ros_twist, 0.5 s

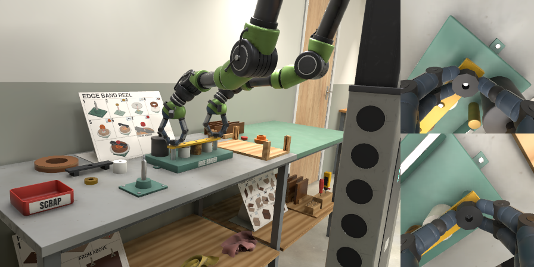R 556 -140 106, -1 -2 -100, -56 -83 2, 20, tips 0 -19 144, 12 19 146, -12 18 145. L 556 120 106, -1 -1 -100, 83 55 -2, 20, tips 0 19 144, 12 -17 145, -12 -19 146. Base. Camera -314 972 380, 64 -74 -19, -75 -66 5

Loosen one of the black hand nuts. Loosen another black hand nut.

right_twist: {linear: {x: -0.002, y: 0.000, z: -0.001}, angular: {x: -0.01, y: 0.00, z: 2.22}}
right_gripper: {position: 0.005}
right_thumb: {thumb_x: 0.000, thumb_y: 0.000, thumb_z: 0.000}
right_index: {index_x: 0.000, index_y: 0.000, index_z: 0.000}
right_middle: {middle_x: 0.000, middle_y: 0.000, middle_z: 0.000}
left_twist: {linear: {x: -0.002, y: -0.001, z: 0.000}, angular: {x: 0.02, y: -0.01, z: 2.22}}
left_gripper: {position: 0.005}
left_thumb: {thumb_x: 0.000, thumb_y: 0.000, thumb_z: 0.000}
left_index: {index_x: 0.000, index_y: 0.000, index_z: 0.000}
left_middle: {middle_x: 0.000, middle_y: 0.000, middle_z: 0.000}
cmd_vel: {linear: {x: 0.000, y: 0.000}, angular: {z: 0.000}}
